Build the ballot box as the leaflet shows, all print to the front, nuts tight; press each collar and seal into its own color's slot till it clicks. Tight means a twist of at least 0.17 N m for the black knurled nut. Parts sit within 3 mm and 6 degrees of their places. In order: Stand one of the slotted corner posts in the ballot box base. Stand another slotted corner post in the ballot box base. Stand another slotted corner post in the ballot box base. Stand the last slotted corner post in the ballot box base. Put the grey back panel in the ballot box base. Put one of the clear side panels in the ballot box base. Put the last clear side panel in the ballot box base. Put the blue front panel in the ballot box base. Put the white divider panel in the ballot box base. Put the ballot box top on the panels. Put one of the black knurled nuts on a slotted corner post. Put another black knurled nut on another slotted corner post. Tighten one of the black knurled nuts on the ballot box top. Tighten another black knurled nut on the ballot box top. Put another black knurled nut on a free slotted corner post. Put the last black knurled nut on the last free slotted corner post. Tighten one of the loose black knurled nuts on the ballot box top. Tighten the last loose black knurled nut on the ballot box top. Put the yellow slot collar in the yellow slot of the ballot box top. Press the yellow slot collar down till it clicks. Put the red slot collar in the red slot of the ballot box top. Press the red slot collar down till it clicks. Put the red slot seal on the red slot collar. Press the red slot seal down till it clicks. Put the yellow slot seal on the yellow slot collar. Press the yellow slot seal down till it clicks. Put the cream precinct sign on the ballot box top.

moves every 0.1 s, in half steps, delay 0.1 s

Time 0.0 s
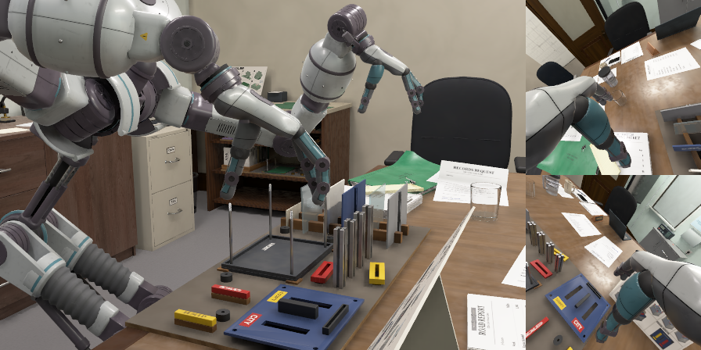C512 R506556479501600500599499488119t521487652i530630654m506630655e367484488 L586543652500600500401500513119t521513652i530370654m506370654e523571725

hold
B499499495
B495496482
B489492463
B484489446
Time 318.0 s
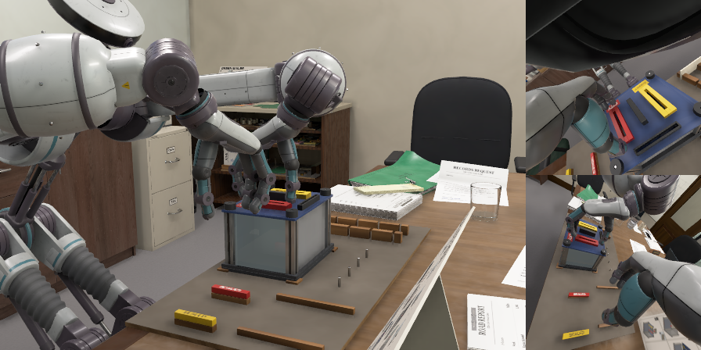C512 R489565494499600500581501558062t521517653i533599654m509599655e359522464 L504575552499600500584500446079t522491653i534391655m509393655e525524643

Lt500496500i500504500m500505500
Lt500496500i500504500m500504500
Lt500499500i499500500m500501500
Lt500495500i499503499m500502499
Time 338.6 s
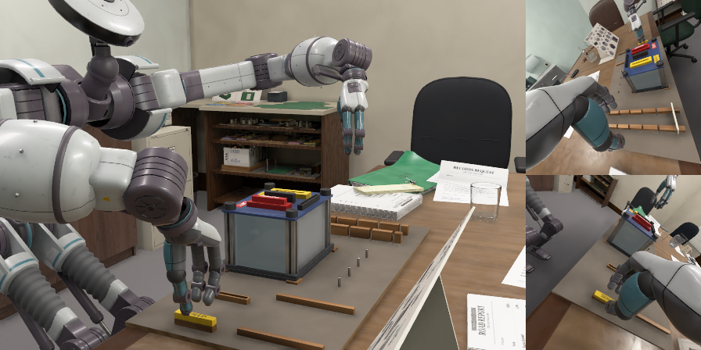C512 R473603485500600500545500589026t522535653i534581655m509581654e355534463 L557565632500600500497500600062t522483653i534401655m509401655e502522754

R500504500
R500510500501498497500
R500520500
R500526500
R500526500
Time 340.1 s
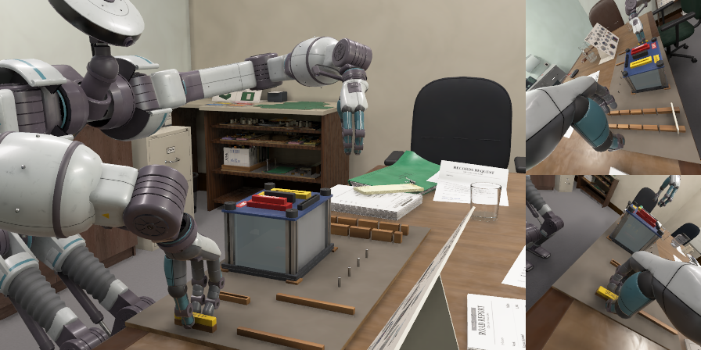C512 R473609485501600500544499590018t522539653i534578655m509578654e355536463 L557565632500600500497500600062t522483653i534401655m509401655e502522754

Rt499504500i500495500m500495500
Rt500504500i500495500m500495500
Rt500501500i500499500m500499500
Rt500504498i500499499m499499499
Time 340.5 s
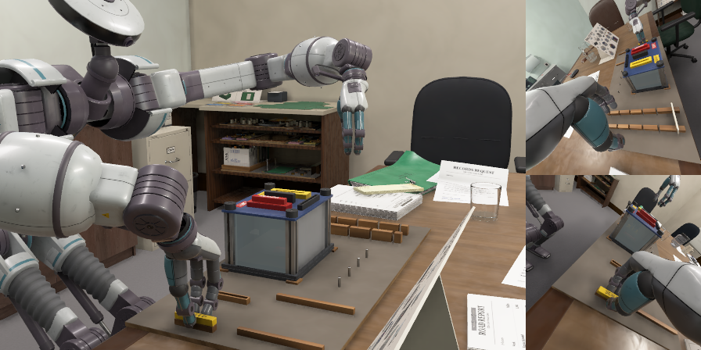C512 R473609485501600500544499590011t521542654i534573655m510573655e355536463 L557565632500600500497500600062t522483653i534401655m509401655e502522754

Rt501508497i499497498m499498498
Rt501509497m499496498
Ri499496499
hold
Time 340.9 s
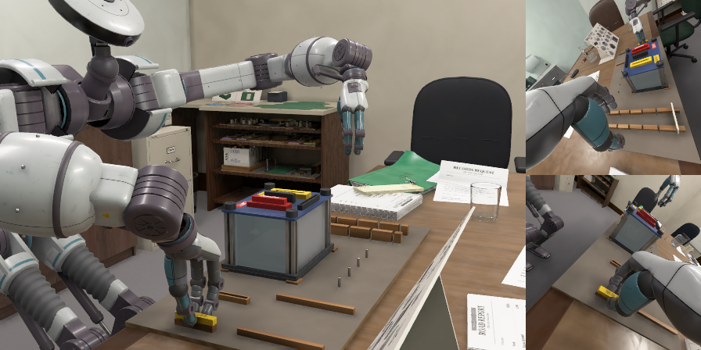C512 R473609485501600500544499590010t521543653i533574654m509574654e355536463 L557565632500600500497500600062t522483653i534401655m509401655e502522754

hold
R500486500m500497499
R500468500
R502442499e496482500
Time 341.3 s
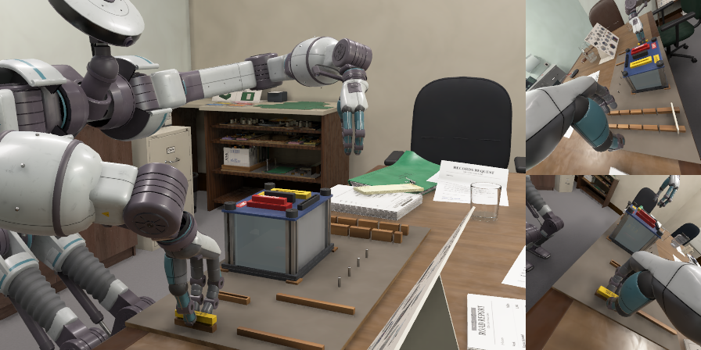C512 R473607485501600500544499590010t521543653i533574655m509574654e355535463 L557565632500600500497500600062t522483653i534401655m509401655e502522754

R502424504503500501500e494478501
R512412525504500500500e504476500
R525414550506500499500e515478499
R537432575e529480499
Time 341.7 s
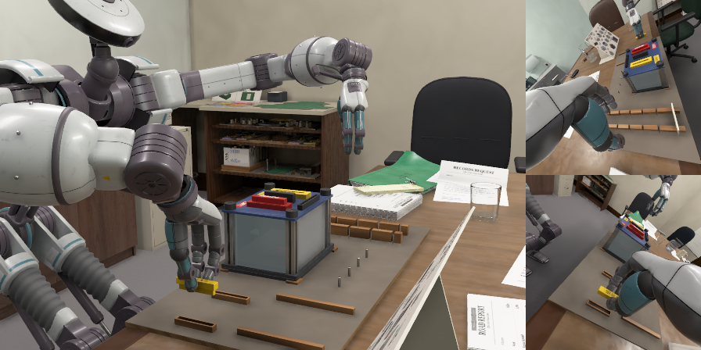C512 R476590490502600502544497590010t521543653i533574655m509574654e356531463 L557565632500600500497500600062t522483653i534401655m509401655e502523754

R544446590504500500500e539482498
R548458597505500497500e547480499
R546466598505500497500e549484500
R549466599505500497500e555484502
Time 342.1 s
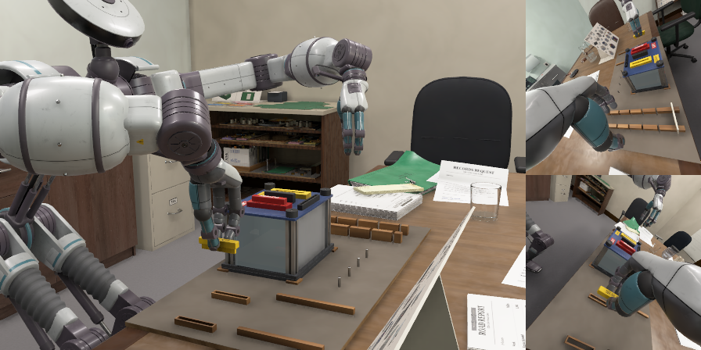C512 R483582506503600505544495589010t521543653i533574655m509574654e362528463 L557565632500600500497500600062t522483653i534401655m509401655e502523754

R549466600506500499500e562480503
R548468601507500496500e563480505
R547468600507500496500t500507499e562482508
R547468600505500497500e565480510
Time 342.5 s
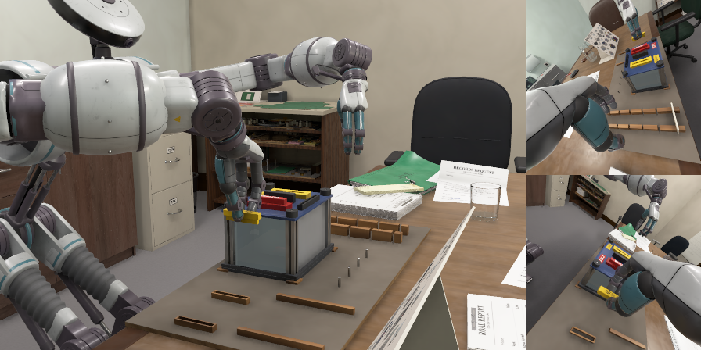C512 R493575527504600508544491589010t521543653i533574655m509574654e375524464 L557565632500600500497500600062t522483653i534401655m509401655e502523754

R549466599505500497500e571478514
R549466600505500497500e572480516
R549468599505500497500e571480518
R547468600505500497500e573478522
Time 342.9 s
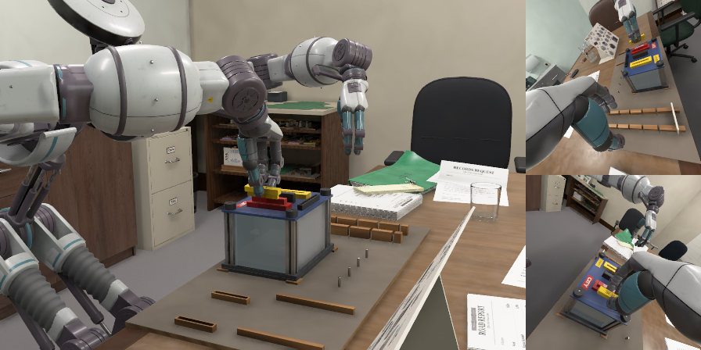C512 R504567550505599512544487589010t521543653i533574655m509574654e393518468 L557565632500600500497500600062t522483653i534401655m509401655e502523754

R547472600507500496500e576476527
R549478600e574478528
R547496595505500497500e573482531
R535522572505500497500
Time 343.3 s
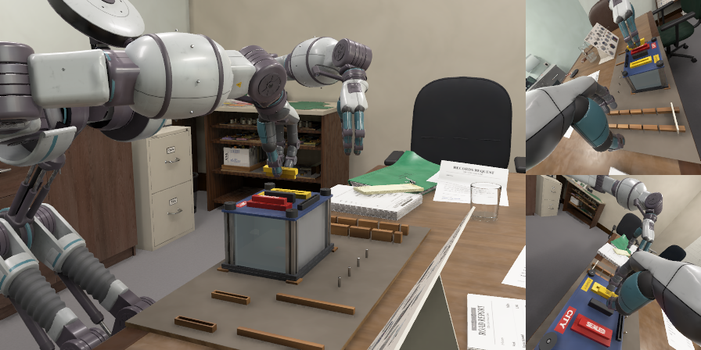C512 R513563571506599515544484589010t521543653i533574655m509574654e409513474 L557565632500600500497500600062t522483653i534401655m509401655e502523754

R521544543505502497500
R508548516
R502534504
R500516500
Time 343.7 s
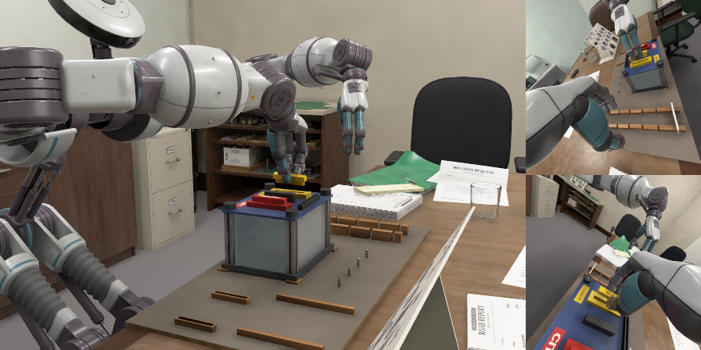C512 R516571577507598517544481588010t521543653i533574655m509574654e414516475 L557565632500600500497500600062t522483653i534401655m509401655e502523754

R500506500
hold
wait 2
Rt501507498
hold
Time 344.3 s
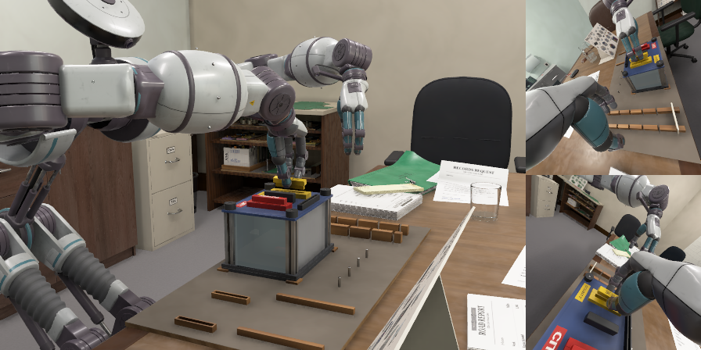C512 R516571577507598518544481588010t521543653i533574655m509574654e414517475 L557565632500600500497500600062t522483653i534401655m509401655e502523754

Rt502507498
hold
hold
hold
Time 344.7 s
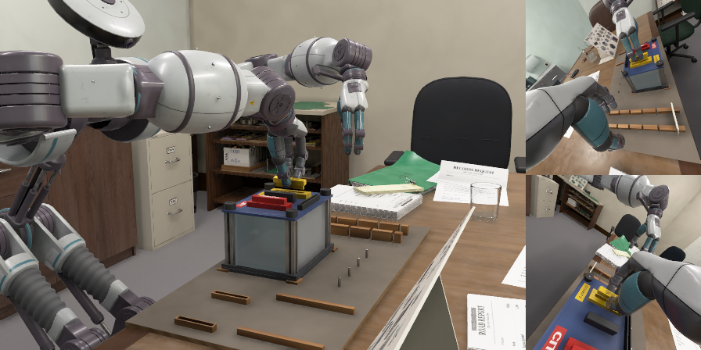C512 R516571577507598518544481588010t522543653i533574655m509574654e414517475 L557565632500600500497500600062t522483653i534401655m509401655e502523754

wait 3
R498504501501498497500 Le498490501
R497508499501496497500
R499510498501496497500
R500510500
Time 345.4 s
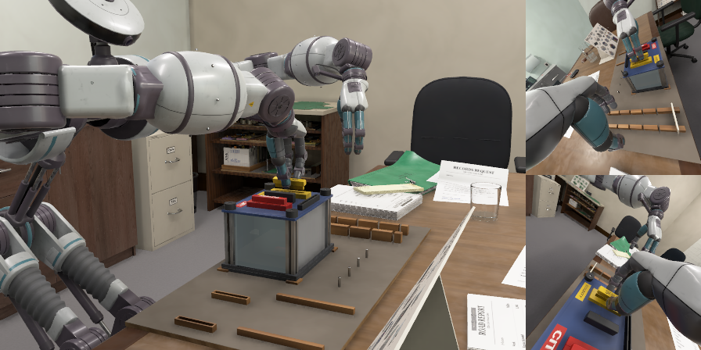C512 R516573576508598518542480588010t522543653i533574655m509574654e414518475 L557565632500600500497500600062t522483653i534401655m509401655e502522754

R502506499
hold
R499502498
R497502499
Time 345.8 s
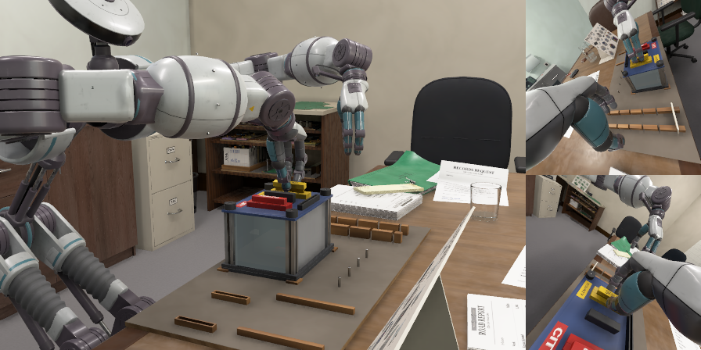C512 R516574576508598518542480589010t522543653i533574655m509574654e413519475 L557565632500600500497500600062t522483653i534401655m509401655e502522754

R498502496
R501502497498500501500
R503500501493500504500
R504502507486500507500
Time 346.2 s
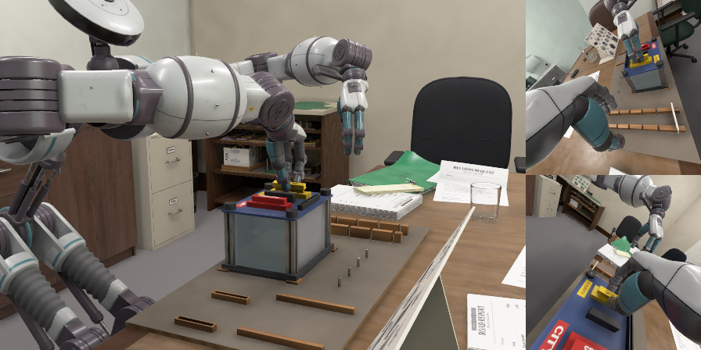C512 R516574576507598517542482589010t522543653i533574655m509574654e414518475 L557565632500600500497500600062t522483653i534401655m509401655e502522754

R505506511478500509500e533446526
R505508511476500510500
R502504508483500506500
R499504503492500502500
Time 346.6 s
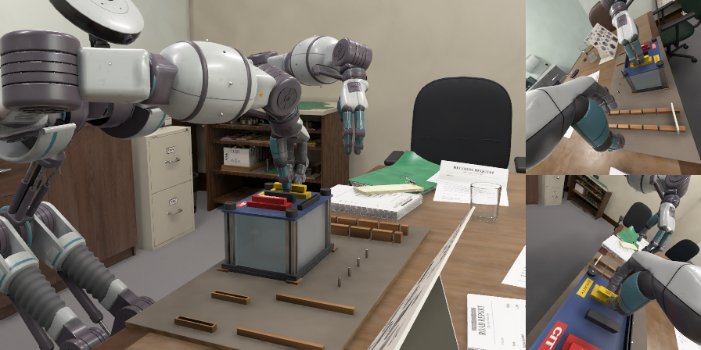C512 R517575577502600503543497590010t522543653i533574655m509574654e421509480 L557565632500600500497500600062t522483653i534401655m509401655e502521754

hold
hold
hold
hold
Rt500503499i500498499m500498499
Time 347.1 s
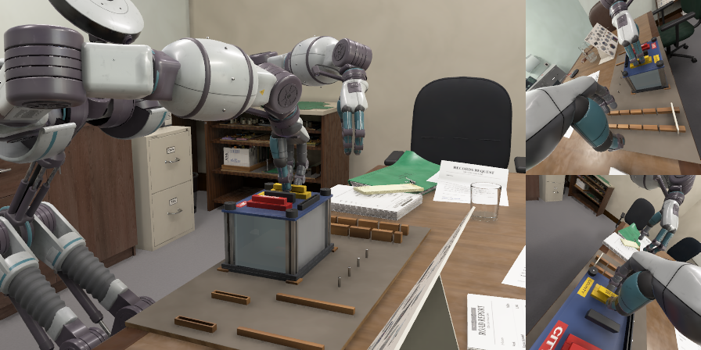C512 R517575577502600502543498590010t522543653i533574655m509574654e421509480 L557565632500600500497500600062t522483653i534401655m509401655e502521754

Rt500501500i500501500m500499500
Rt500499500m500501500
Ri500501500
Rt500499500i500501500m500502500
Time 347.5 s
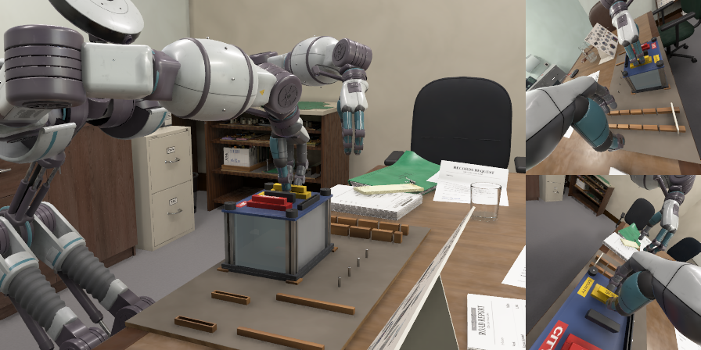C512 R517575577502600502543497590013t522542654i534575655m509575655e421509480 L557565632500600500497500600062t522483653i534401655m509401655e502521754

Rt500499500i500502500m500502500
Rt500497500i500503500m500503500
Ri500502500
Rm500501500
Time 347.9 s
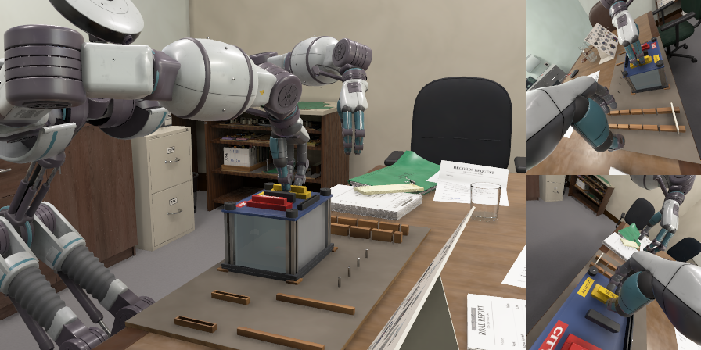C512 R517575577502600502543497590017t521540654i534578655m509577655e421509480 L557565632500600500497500600062t522483653i534401655m509401655e502521754

hold
R500494500
R500482500498502501500
R503476501496502502500
R501478502496502502500
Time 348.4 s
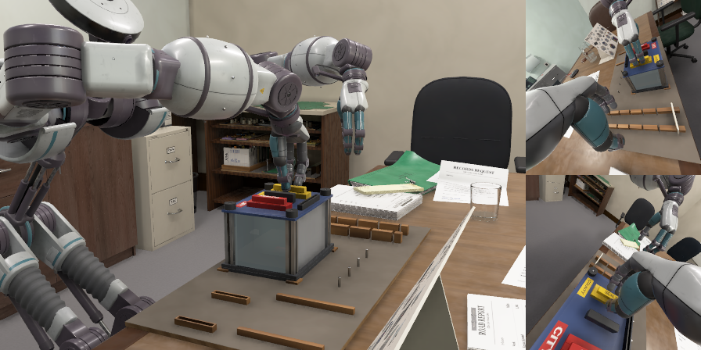C512 R517574577502600502543498590019t521539654i534578655m509578655e420508481 L557565632500600500497500600062t522483653i534401655m509401655e502521754

R501488502
hold
hold
hold
